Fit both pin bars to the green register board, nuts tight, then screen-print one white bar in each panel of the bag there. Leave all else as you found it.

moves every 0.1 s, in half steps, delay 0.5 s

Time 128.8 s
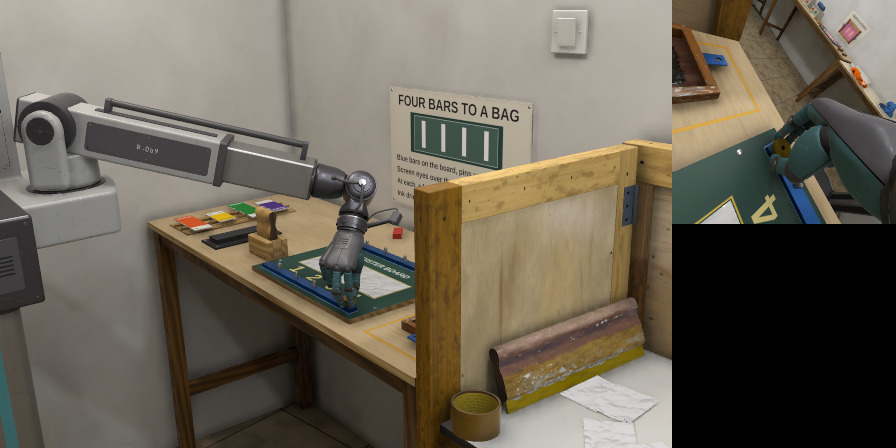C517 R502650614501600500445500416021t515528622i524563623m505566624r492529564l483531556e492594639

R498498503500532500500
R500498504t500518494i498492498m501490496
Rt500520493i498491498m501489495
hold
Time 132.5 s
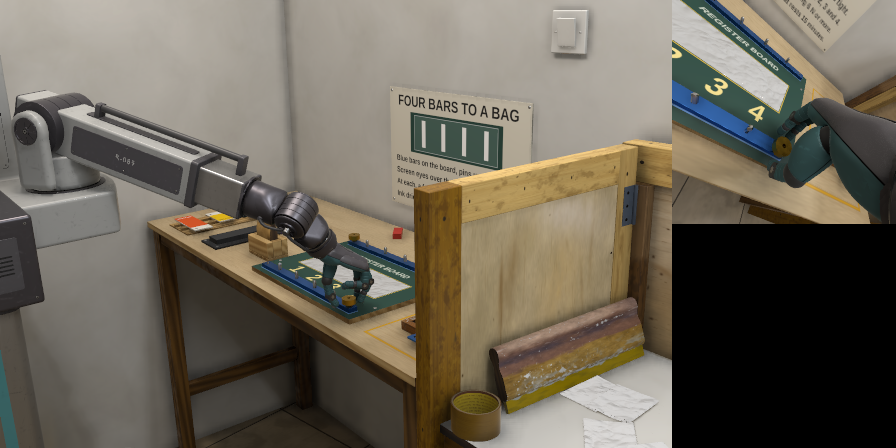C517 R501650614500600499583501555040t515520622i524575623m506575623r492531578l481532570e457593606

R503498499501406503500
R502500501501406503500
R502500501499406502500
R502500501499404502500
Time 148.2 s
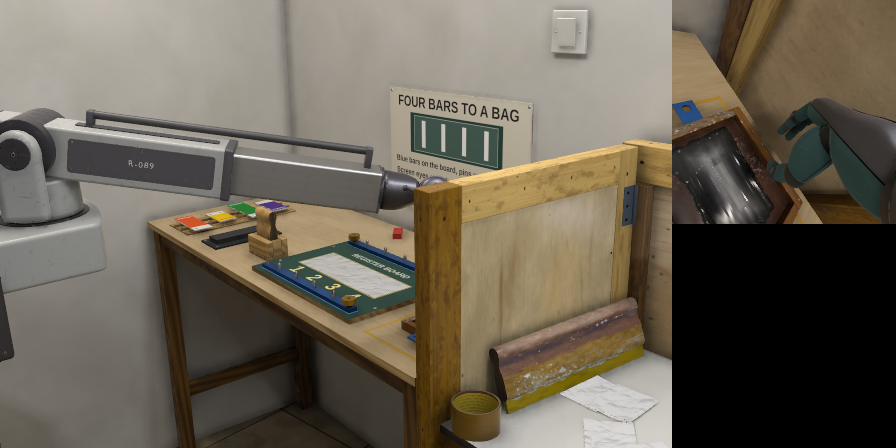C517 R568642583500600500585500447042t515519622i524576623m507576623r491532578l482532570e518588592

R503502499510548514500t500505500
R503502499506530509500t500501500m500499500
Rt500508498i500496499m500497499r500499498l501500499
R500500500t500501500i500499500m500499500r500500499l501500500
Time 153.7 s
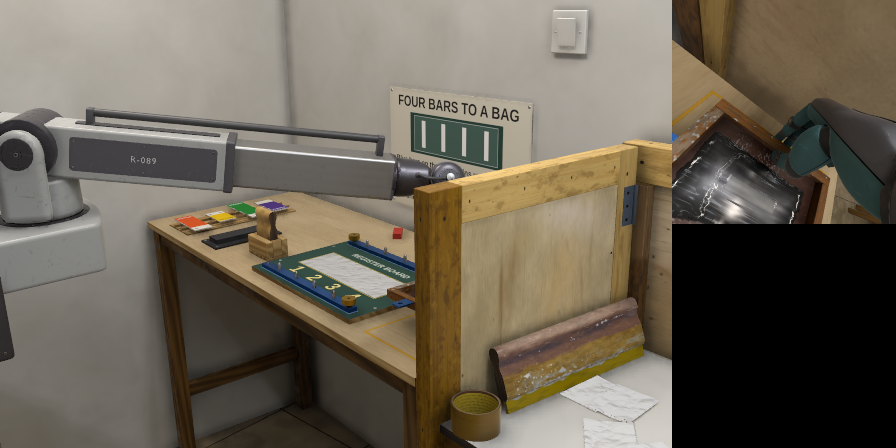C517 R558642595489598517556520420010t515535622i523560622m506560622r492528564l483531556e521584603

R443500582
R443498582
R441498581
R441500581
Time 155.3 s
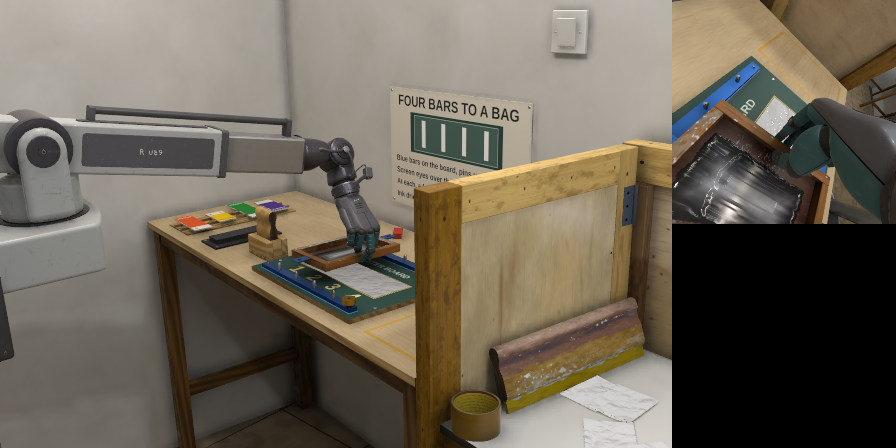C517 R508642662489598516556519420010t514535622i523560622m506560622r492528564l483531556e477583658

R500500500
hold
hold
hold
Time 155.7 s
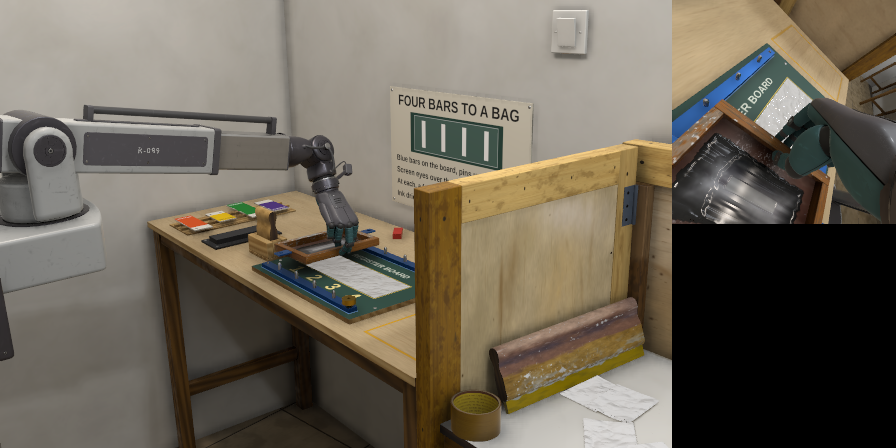C517 R498643676489598516556519420010t514535622i523560622m506560622r492528564l483531556e467584671

hold
R502500497
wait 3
R500504500
R500510500
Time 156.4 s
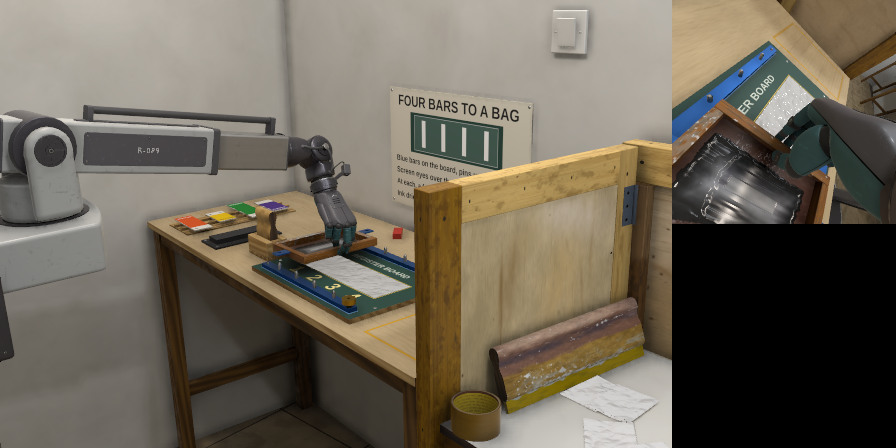C517 R497644676489598517556520420010t514535622i523560622m506560622r492528564l483531556e466584672

R500514500
R500514500
R500514500502500501500
R500514500
R503514499
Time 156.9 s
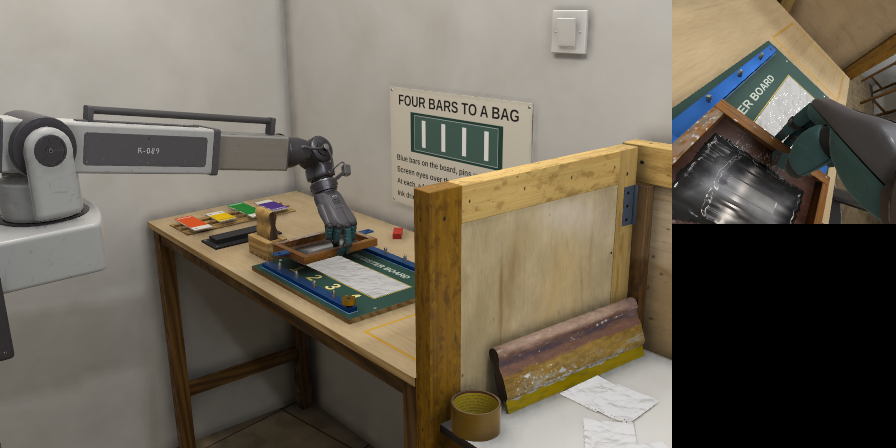C517 R497644676489598517556520420010t514535622i523560622m506560622r492528564l483531556e466585672

R503516499
R501516498
R500516500
hold
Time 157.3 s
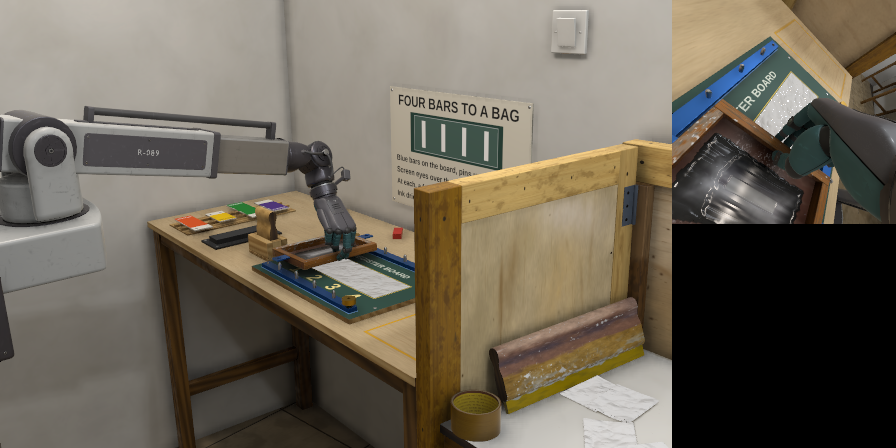C517 R497647676489598517556520420010t514535622i523560622m506560622r492528564l483531556e466587672

hold
R501500498
hold
Rt500516494i499493498m500493497
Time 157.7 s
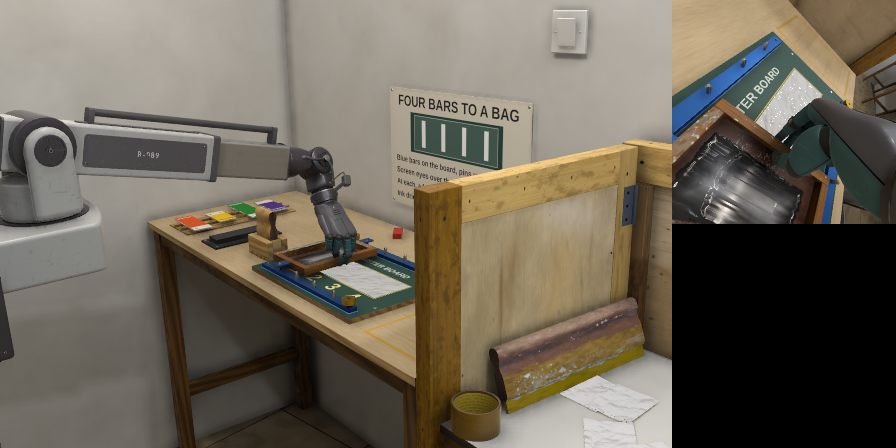C517 R497651676488598517556521420010t514535622i523560622m506560622r492528564l483531556e466590672

R502498501t500505498i500498499m500498499r500500499
R502496501t500499500i500501500m500501500r500500499
Rr499500500
Rt500499500i500501500m500501500r499500500
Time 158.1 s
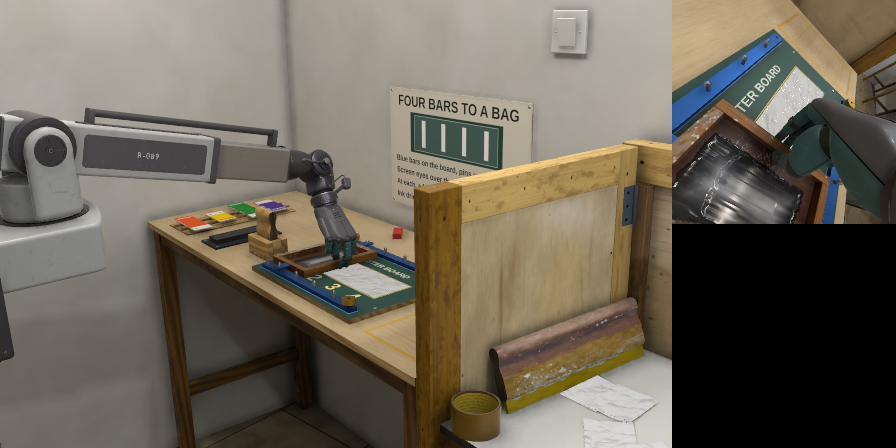C517 R497652676488598517556521420010t514535622i523560622m506560622r492528564l483531556e466591672

Rr500500499
Rt500497500i500503500m500503500r501500500l500500501
R501500498t500492500i500507501m500506500r500500503l500499504
Rt501493500i500508501m500506500r500500505l500499507
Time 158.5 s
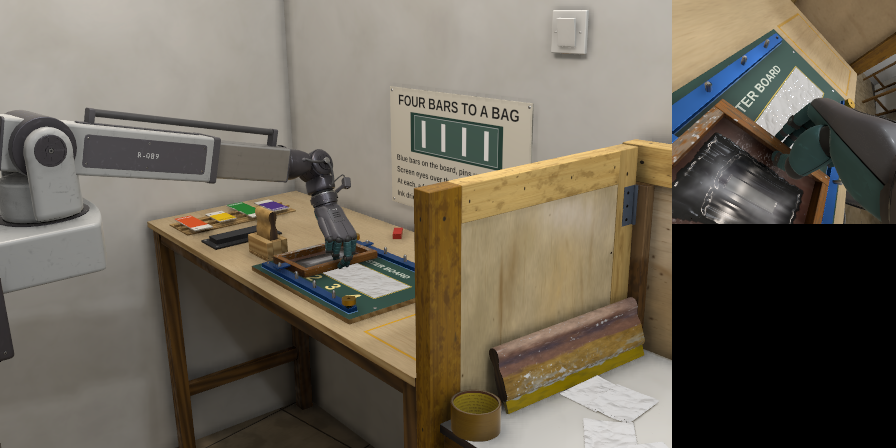C517 R497652676488598517556521420013t514534622i523562622m506562622r492528564l483531556e467591672

Ri500505500r499502509l500499508
R502498501t501500500i500501500m501500500l499501508
R499474502t500498500i500502500m500503500r500501503l499501506
R494444506500498500500t500494500i500506500m500506500r500501503l500501504
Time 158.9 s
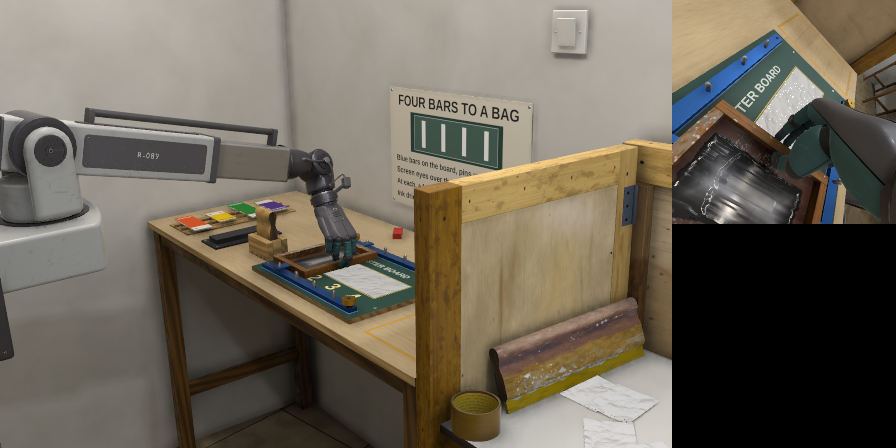C517 R497652676488598517556521420017t514532622i523564622m506564623r492528565l483531556e467591672

R475436520499478497500t500493500i500507500m500508500r500501503l500501504
R455442540497450493500i500504500
R438448553495434492500
R431452560495430492500l500501502
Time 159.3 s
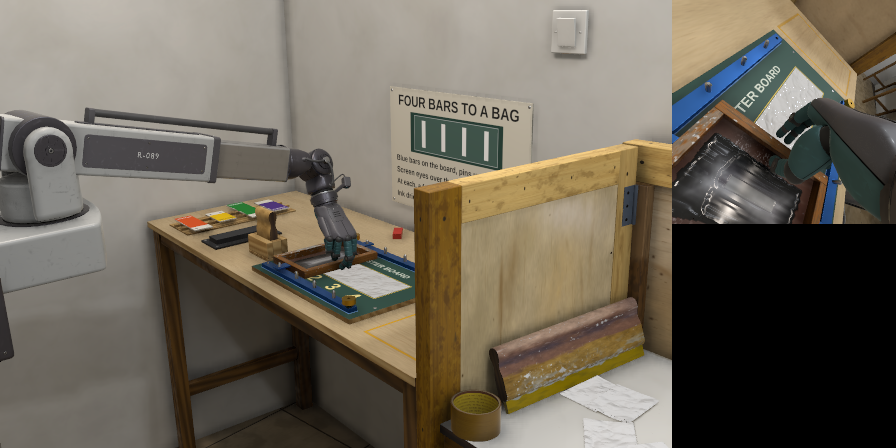C517 R497651677488598517556521420028t515526622i523570623m506568623r491530574l482531565e467591672

R427454562496430491500
R428454561498428492500
R428454561498428492500
R428458561498430492500
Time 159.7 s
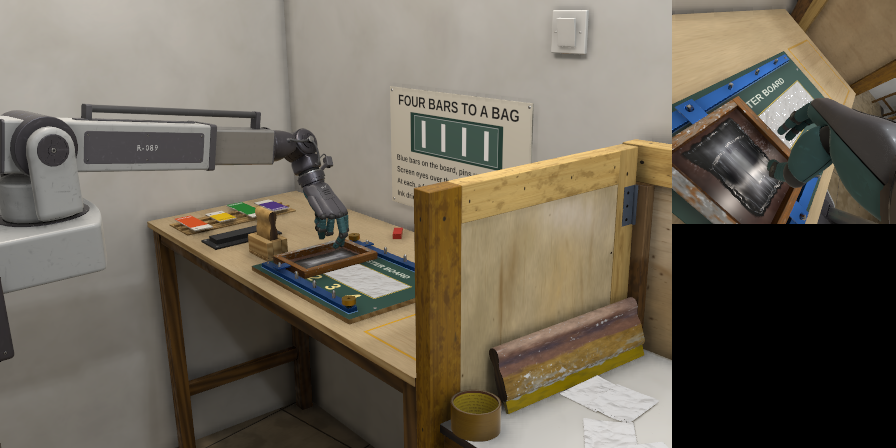C517 R490638682488598513574517435041t515520622i524576623m506576623r491531578l482532569e458581673

R427464563498430492500
R428474561500428493500
R429486559503428492500
R431496556504432493500
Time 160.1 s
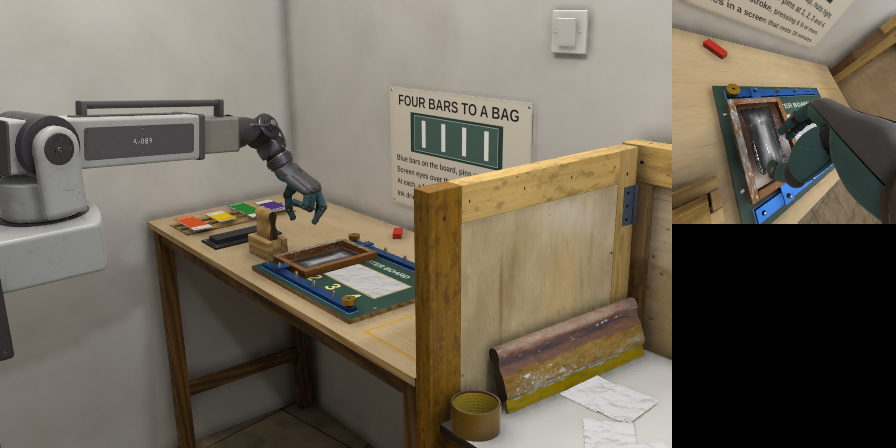C517 R474628695490599503598510481042t515519622i524576623m506576623r491531578l482532570e439573675

R454502539505454496500
R482502517504480500500
hold
hold
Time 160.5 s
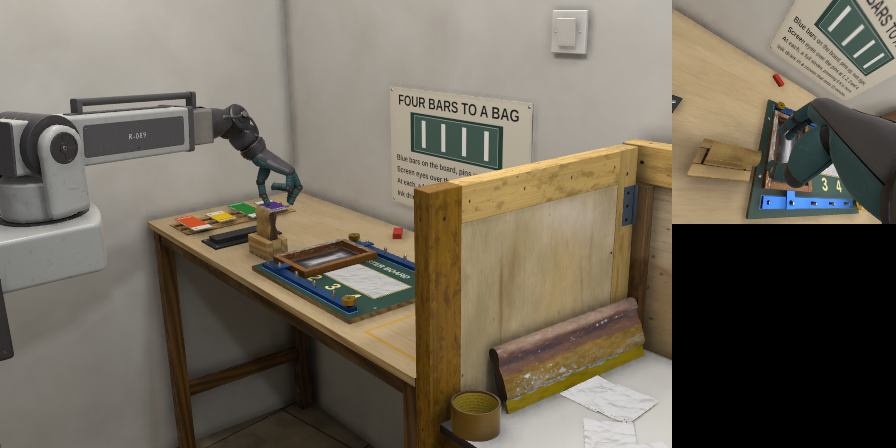C517 R459621708497600498594503533042t515519622i524576623m506576623r491531578l482532570e424568675

hold
hold
R503528502499500502500
R503556502
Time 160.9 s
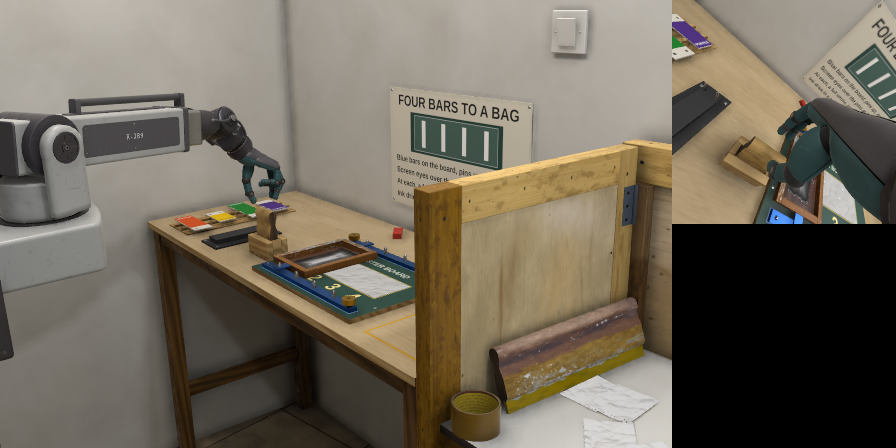C517 R450621715500600500582500558042t515519622i524576623m506576623r491531578l482532570e418568674

R503570502
R503564499
R503540499
hold
hold
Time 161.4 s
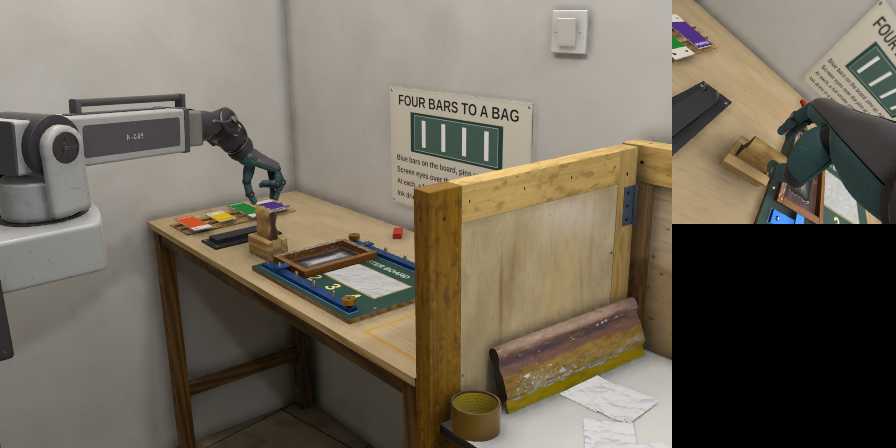C517 R450623715500600500582500558042t515519622i524576623m506576623r491531578l482532570e418570674

hold
R504500498t500502500i500498500m500499500
R504502498t500506500i500495500m500496500
R502502497i500494500
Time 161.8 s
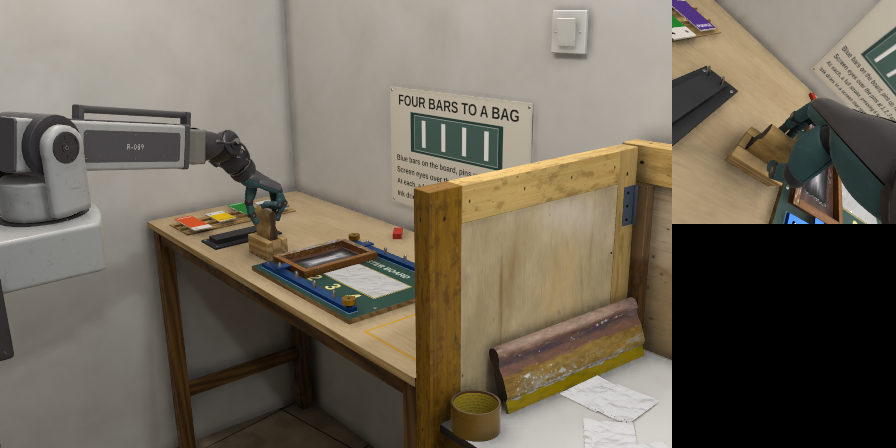C517 R450635715500600500582501558042t515519622i524576623m506576623r491531578l482532570e418580675

Rt500505500i500494500m500496500
Rt500504500i500494500m500496500
Rt500504500i500494500m500496500
Rt500504500i500494500m500496501
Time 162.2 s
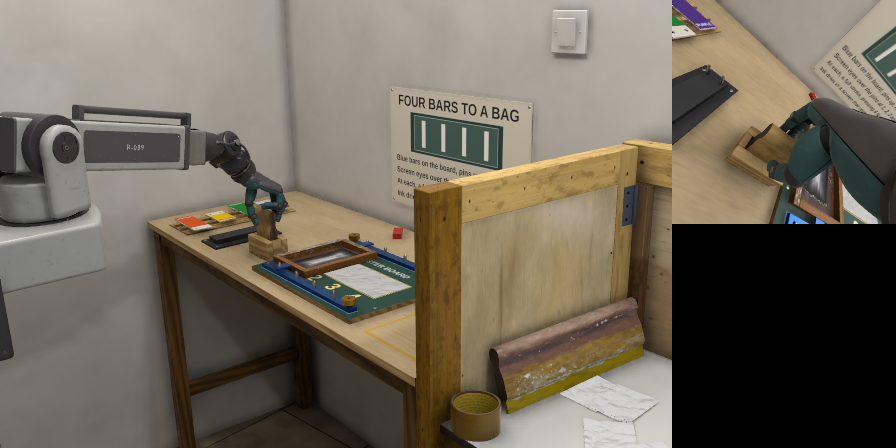C517 R451636715500600500582501558038t515521622i523574623m506575623r491531578l482532570e418580675

Rt500505500i500494499m500496500
Rt500505500i500494499m500495500
Rt500505500m500494500
Rt500505500m500495500
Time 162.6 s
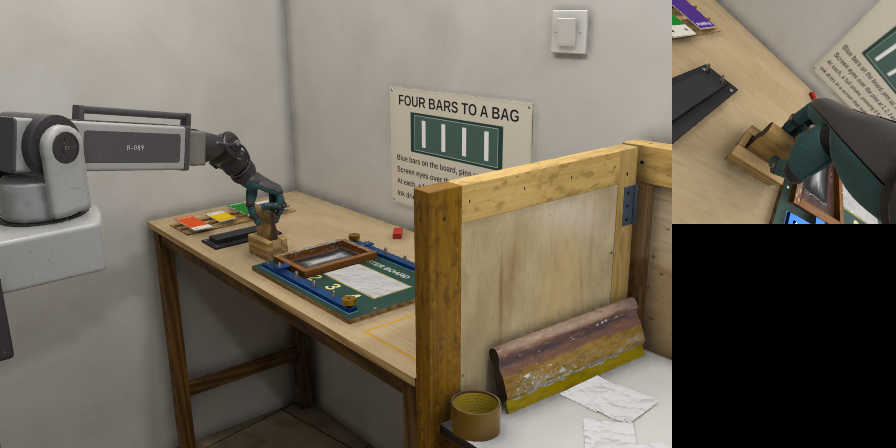C517 R451636715500600500582501558028t515526622i524567623m506571623r491531578l482532570e418580675

Rt500500499i500503501m500495500
Rm500495500
Rm500495500
R503500499t501507498i500496499m500498499l501500500
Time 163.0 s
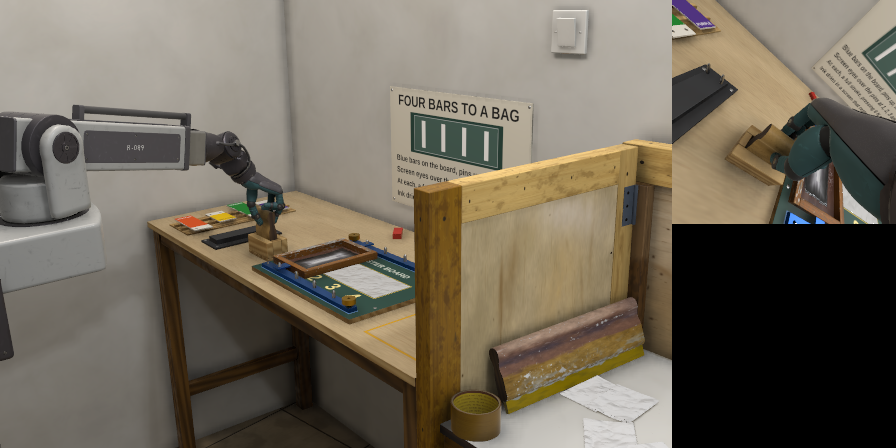C517 R451636715500600500582501558016t515531622i524560622m506564623r491531578l482532570e418580675

Rt502519494i499490498m499494497r500499497l501500498
Rt503528489i498486496m499490494r500499496l502499496
Rt503528487i497486496m499486493r500499496
R503494499m499486493r500499496l502499496
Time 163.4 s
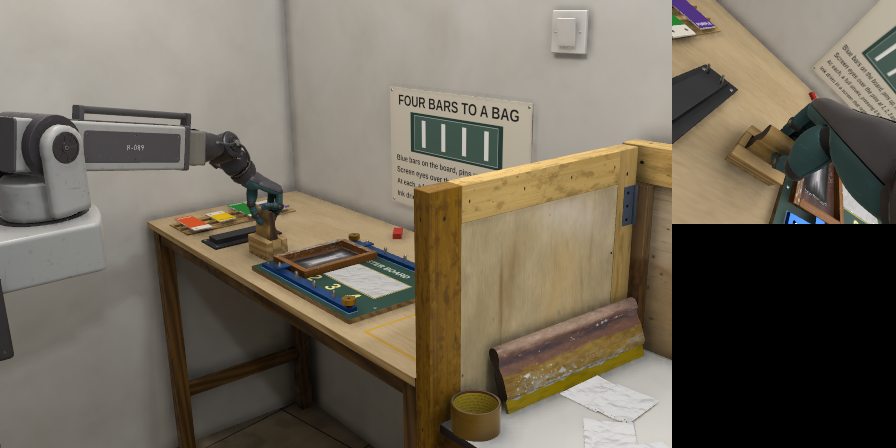C517 R451636715500600500582501558015t515531622i524563623m506560623r491531578l482532570e418580675

R503466499r500499496l501499496
R504436498t504528487r500499496l501499496
R512428496r500499496l501499496
R527440496499500502500r500499496l501500496
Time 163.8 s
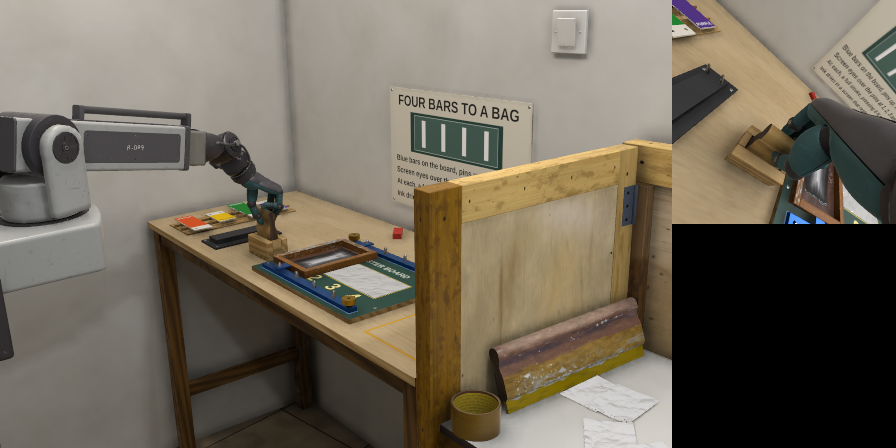C517 R451636715500600500582501558010t515534622i523559622m506559623r492530575l483531567e418581675

R557470489496500507500r500499496
R587496482495500508500r500499496
R604510478494500510500r500500496l500501498
R604512478494500510500
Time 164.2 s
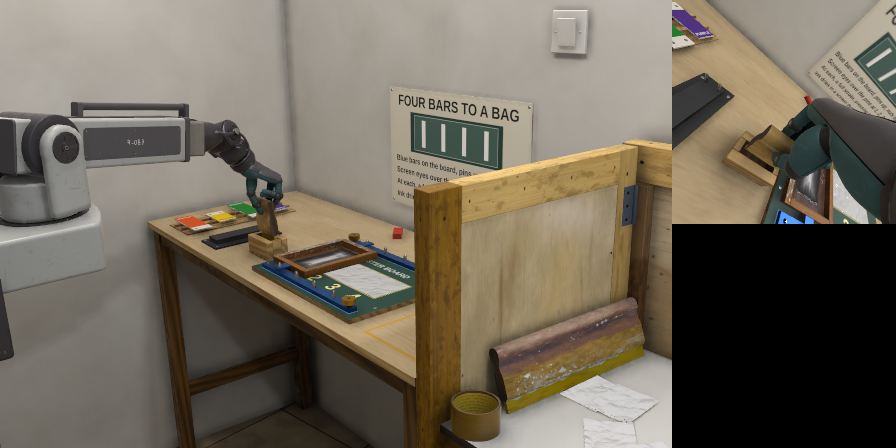C517 R451625715500600500582500557010t515534622i522559622m505558622r492529571l483530562e419572674

R604512478493500507500
R602512477493500507500t504528487r500500497
R605512477494500510500
R602512477494500510500
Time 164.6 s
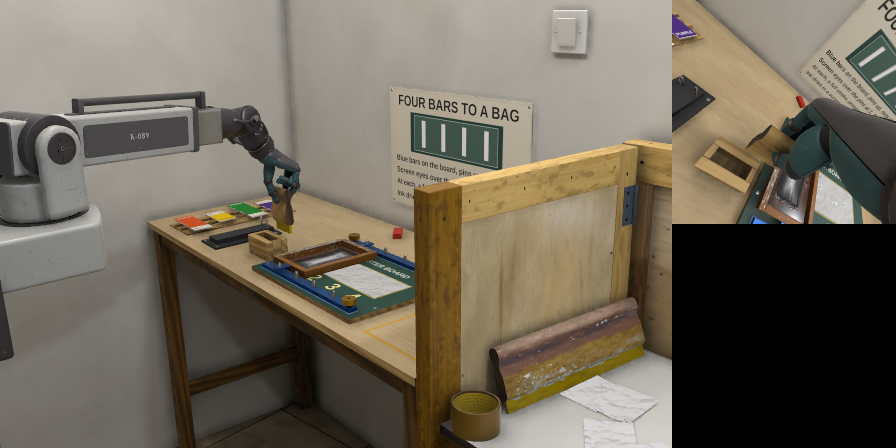C517 R464622712495600497582506557010t515534622i522559622m505558622r492528568l484530559e429568674

R599514478493500507500
R588518480494500506500
R556532486
R525544495499502502500
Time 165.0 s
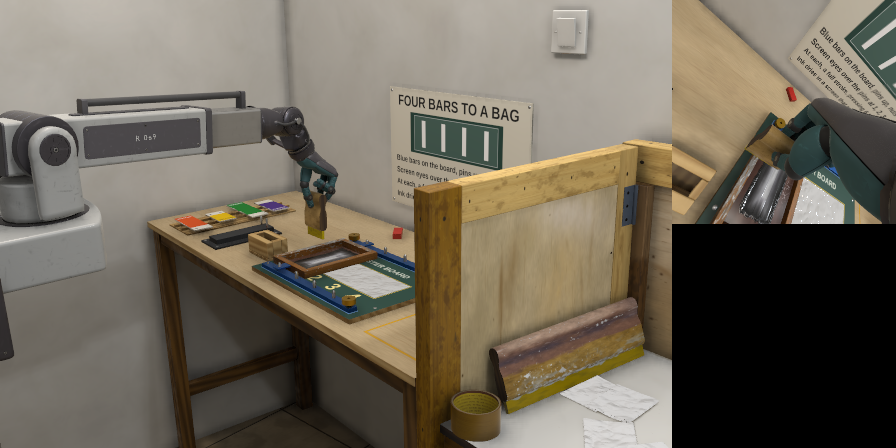C517 R486625707488599491581515557010t514534622i522559622m505558622r492528565l483531557e452569675

R502540497
R492526495
R481512488t503528487
R471510482
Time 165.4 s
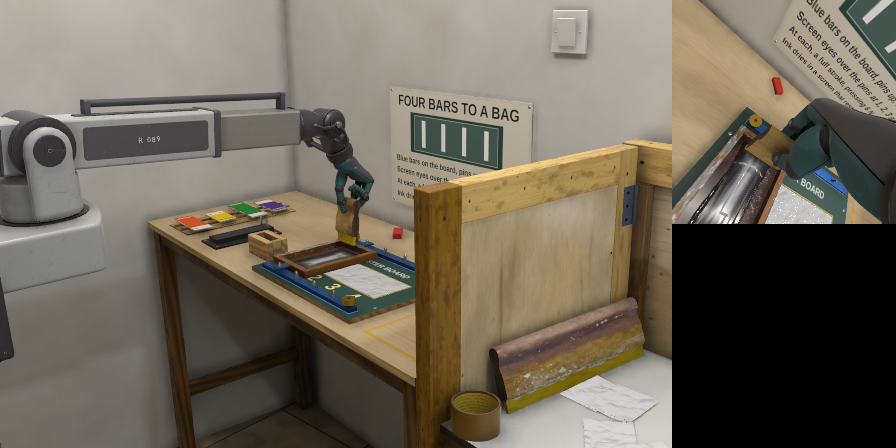C517 R506629703482597487579522556010t514534622i522559622m505558622r492528565l483531557e477572675

R467510477
R467510477
R476510485
R488510492t502529486i499488496m501488495
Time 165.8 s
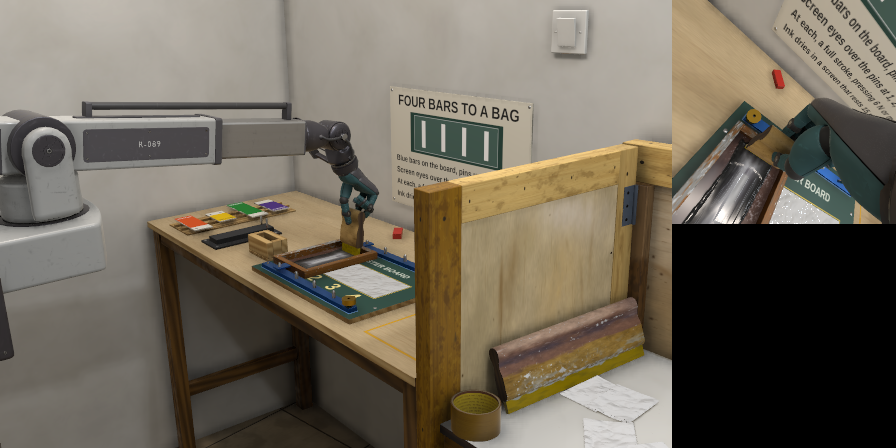C517 R505635702482598487580522556010t514533622i522558622m505558622r492528565l483531557e476577674

hold
hold
R490508494
R481508488
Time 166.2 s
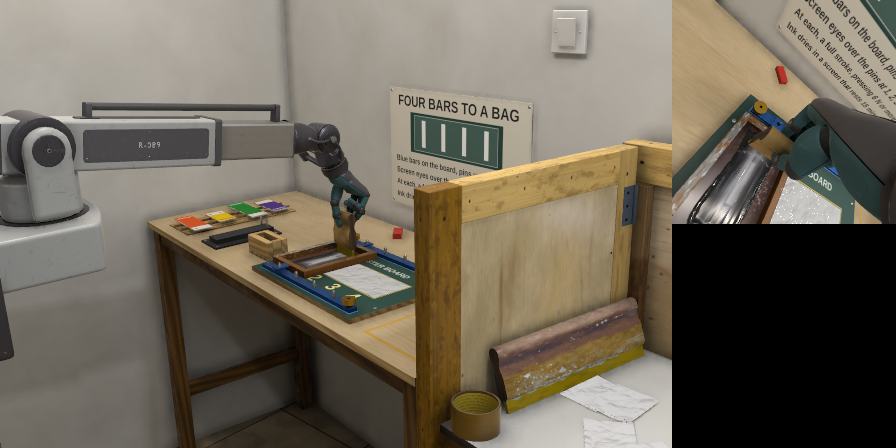C517 R500635698483598488580521556010t515533622i522558622m505558622r492528565l483531557e470577669

R470508481
R462508474
R457508470
R457508470
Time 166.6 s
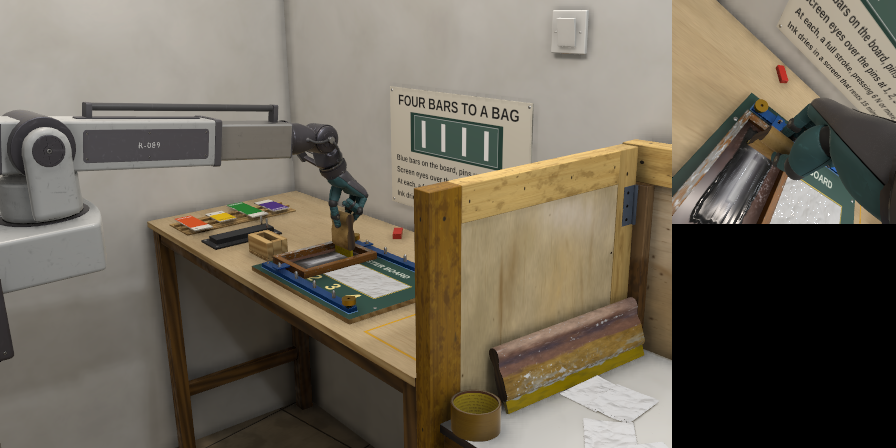C517 R500635698483598488580521556010t515533622i523558622m507558622r492528565l483531557e470577669

R457508470
R457508470
R457508470
R457508470
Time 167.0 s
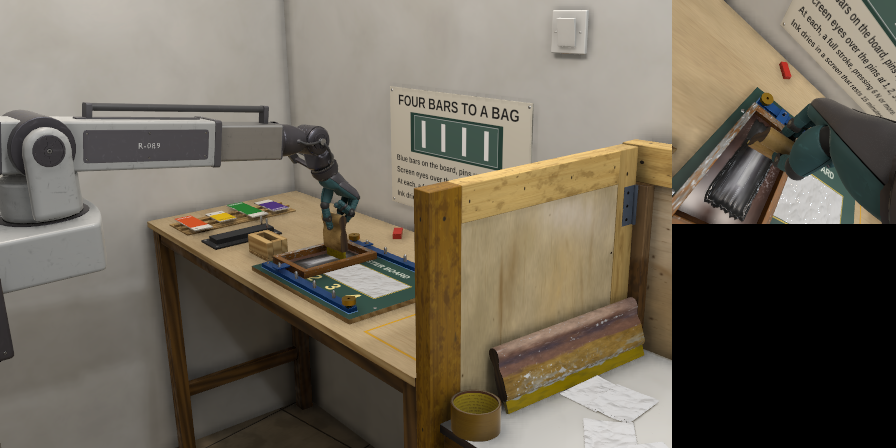C517 R494635694483598488580521556010t514533622i523558622m508559622r492528565l483531557e465577666

R459508471t504529487i498489497
R458508469
R458508469
R461508472
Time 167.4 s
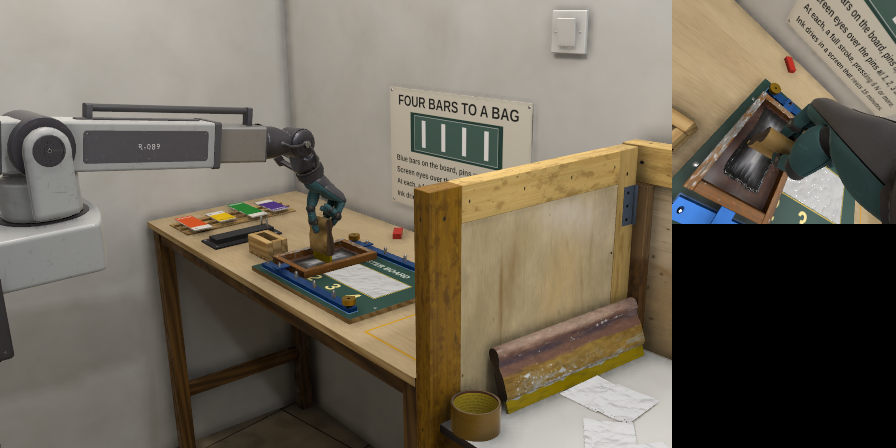C517 R486635688483598488580521556010t514533622i523558622m508559622r492528565l483531557e456577660

R474508481
hold
hold
hold
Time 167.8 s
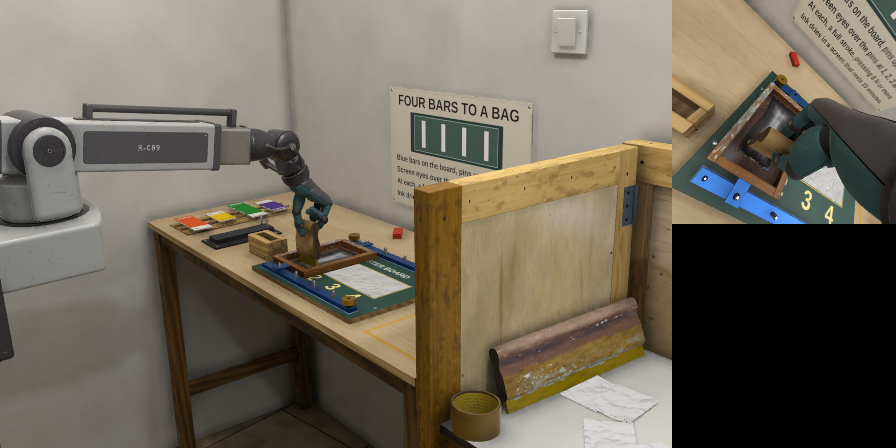C517 R477635682483598488580521556010t514533622i523558622m508559622r492528565l483531557e448576654

R502476504t504526489i499491497m498488495
R503448514t504523490i499492498m498489496
R485444538500500500500t504521491i499493498
R461460561503500495500t504519492i499494498m498490495
R447474575504500493500t504519493m499491496
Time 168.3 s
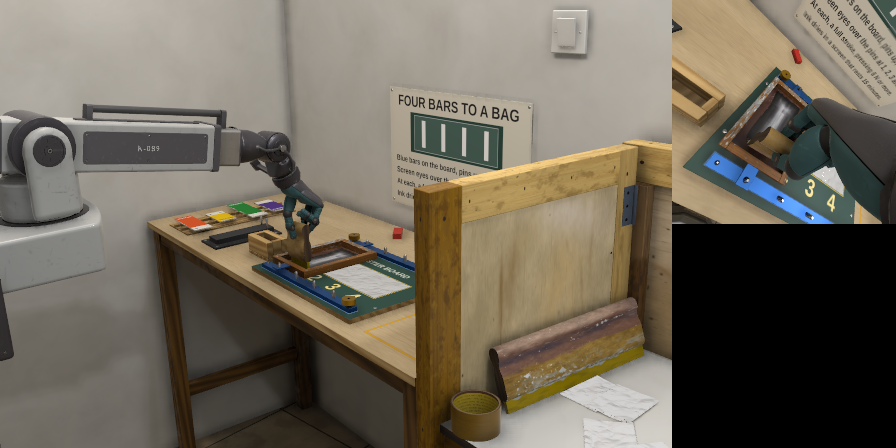C517 R473635680483598488580521556010t514533622i523558622m508559622r492528565l483531557e444576651

R444482580504498493500t503518493i499494498
R443486585507500493500m499492496
R443492585507500493500t503517494i500495499m499492497
R448500581506500494500
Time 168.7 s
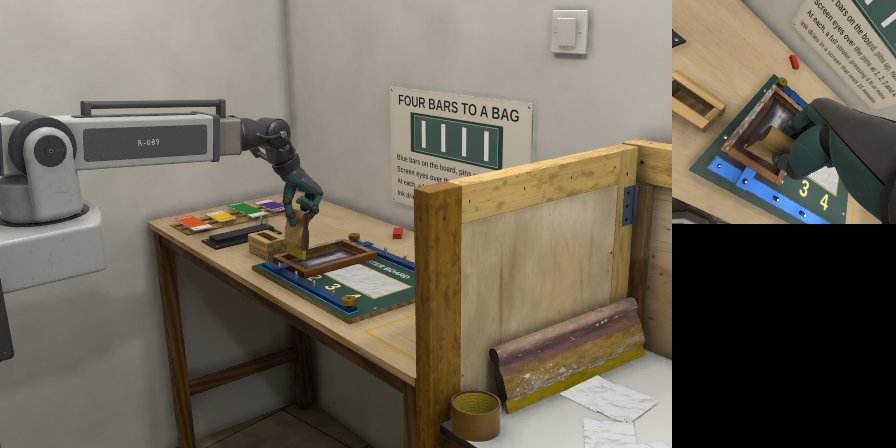C517 R471626685483598488580521556010t514534622i523558622m507559623r492528565l483531557e440568657

R457504572506500494500m500493497
R475504546
R493502515
Rt502516494
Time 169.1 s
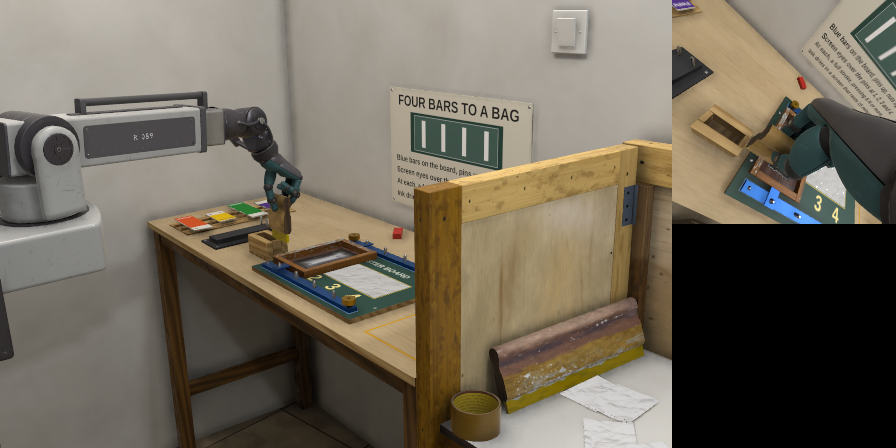C517 R460622700488599491581515557010t515534622i523559622m507559623r492528565l483531557e431567667

hold
hold
R504504498501500503500
R506510499498502503500
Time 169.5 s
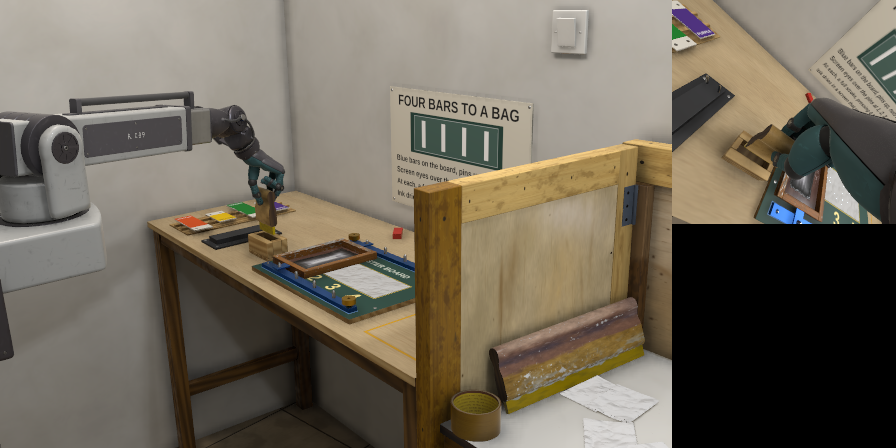C517 R451623715493600494582509557011t515534622i524559622m507559623r492528565l483531557e422568678

R507516500498502503500
R506518499498502503500
R504520498
R503520499
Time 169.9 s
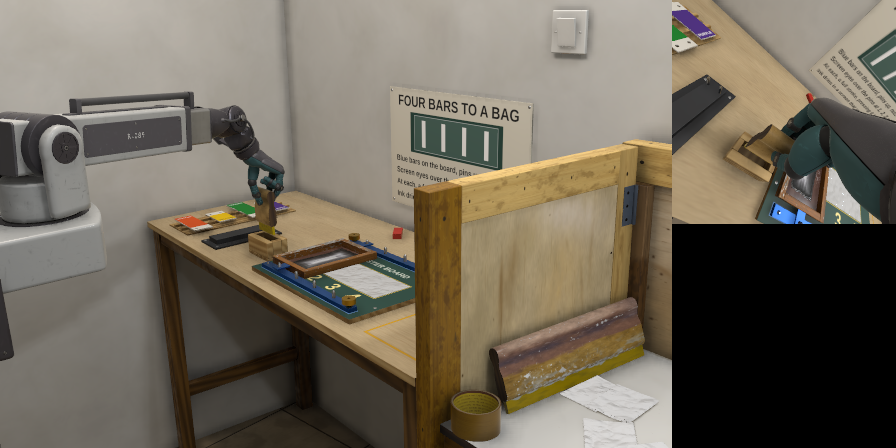C517 R451623715492600494582510557011t515534622i524559622m507559623r492528565l483531557e422568678

R503512499
hold
hold
R501516498
